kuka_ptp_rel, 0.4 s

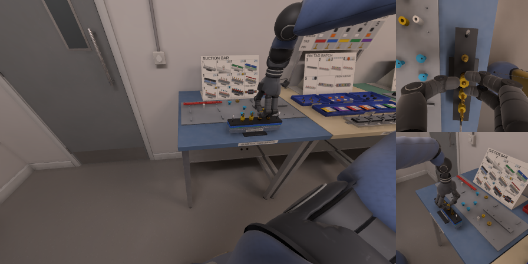R joints 6 129 -6 125 -67 32 -31, 484 -581 87, -1 0 -100, -93 37 0, 7, tips 0 -15 158, 15 14 160, -15 14 159. Torso joints 459. Base. Camera 128 -47 428, 69 -36 -63, -47 -88 0

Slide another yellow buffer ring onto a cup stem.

PTP_REL {A1 -0.30, A2 -0.59, A3 -0.31, A4 0.42, A5 0.31, A6 -0.98, A7 0.36}
GRIP(0.0)
